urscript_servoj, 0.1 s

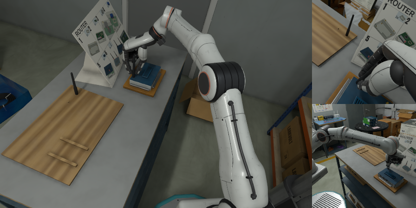R joints 79 50 50 13 87 -97, 335 -673 89, 5 15 -99, 97 -26 1, 1, tips 16 48 178, 25 77 178, 9 64 99, -14 58 88, -30 58 79. Torso joints 438. Camera 360 102 726, -14 -66 -74, -99 8 11
servoj([1.3870, 0.8690, 0.8762, 0.2325, 1.5242, -1.6842])
rq_move(253)
set_thumb([0.016, 0.048, 0.178])
set_index([0.025, 0.077, 0.178])
set_middle([0.009, 0.064, 0.099])
set_ring([-0.014, 0.058, 0.088])
set_little([-0.030, 0.058, 0.079])
set_torso([0.438])

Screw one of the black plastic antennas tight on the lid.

servoj([1.3874, 0.8673, 0.8793, 0.2321, 1.5226, -1.6840])
rq_move(255)
set_thumb([0.025, 0.055, 0.175])
set_index([0.024, 0.074, 0.177])
set_middle([0.009, 0.064, 0.098])
